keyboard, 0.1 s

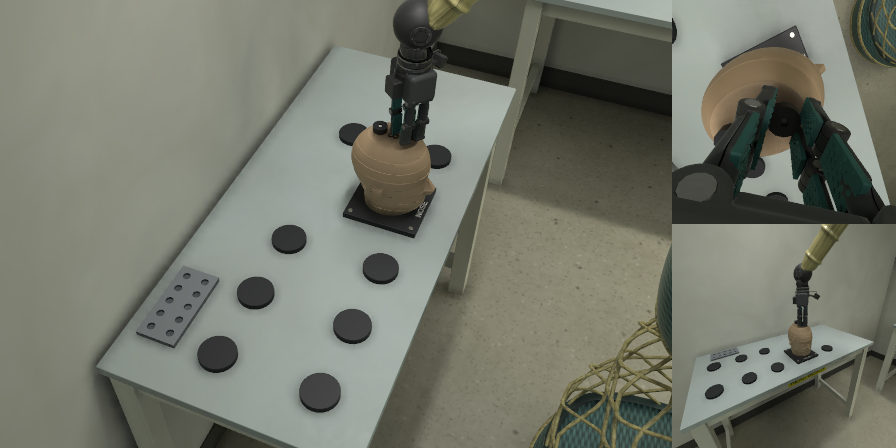R 142 915 1108, 0 100 0, 44 0 -90, 25. Base. Camera 1932, 0 73 68, 100 0 0

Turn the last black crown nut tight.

> s1 z10
